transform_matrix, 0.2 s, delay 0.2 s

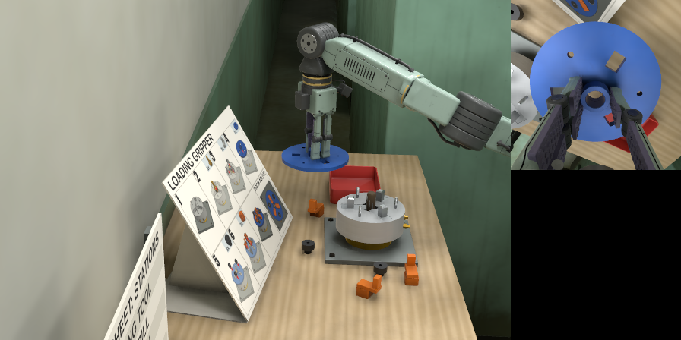R 749 191 1028, -1 0 -100, 74 -67 -1, 30. Base. Camera 291 1678 1656, 34 -85 -40, -93 -38 0
matrix: 0.673 0.740 -0.010 0.749 0.740 -0.673 0.003 0.191 -0.004 -0.009 -1.000 1.028; gripper: 0.030
base: 0.000 0.000 0.000

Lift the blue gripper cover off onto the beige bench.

matrix: 0.673 0.740 -0.001 0.825 0.740 -0.673 0.005 0.148 0.003 -0.004 -1.000 0.980; gripper: 0.021
